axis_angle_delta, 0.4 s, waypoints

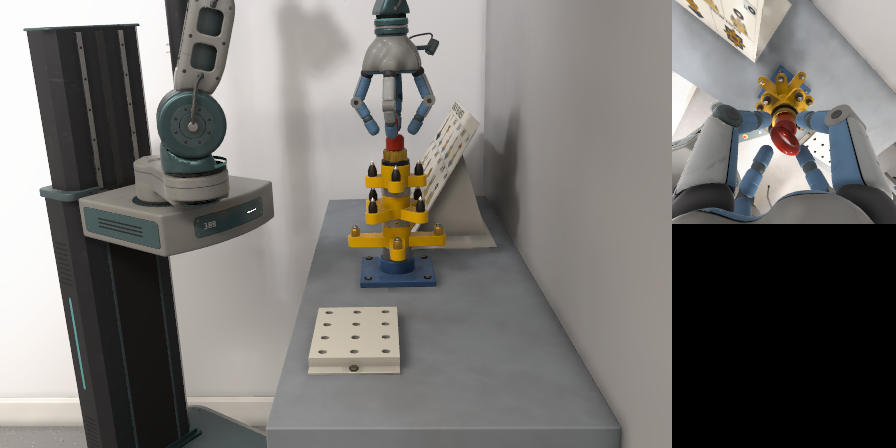R 437 213 288, 0 0 -100, 45 -89 0, 51, tips 0 -35 157, 34 0 157, 0 35 158, -35 0 157. Base. Camera 1111 -841 482, -59 76 -29, 80 60 -4

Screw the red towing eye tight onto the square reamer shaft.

position: -2.6 -1.6 5.4; gripper: 5.1; thumb: 0.0 0.0 0.0; index: 0.1 0.0 0.0; middle: 0.0 0.0 0.0; ring: 0.0 0.0 0.0
base: 0.0 0.0 0.0
